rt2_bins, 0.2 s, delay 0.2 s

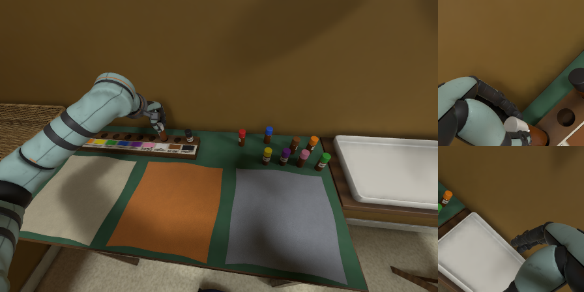R 423 -368 258, 0 0 -100, 100 0 0, 81, tips 13 -10 103, 18 89 104, 3 90 105. L 586 303 87, 0 -1 -100, -100 -6 1, 14, tips 13 -24 104, 18 -50 106, 3 -52 105. Base. Head 12 34. Camera 216 17 466, 63 17 -76, 19 -98 -5

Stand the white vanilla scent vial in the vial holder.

0 128 128 128 128 128 128 0 128 128 128 128 128 128 128 128 128 128 128 125 128 128 128 253 128 128 128 128 128 128 128 128 128 128 128 128 128 128
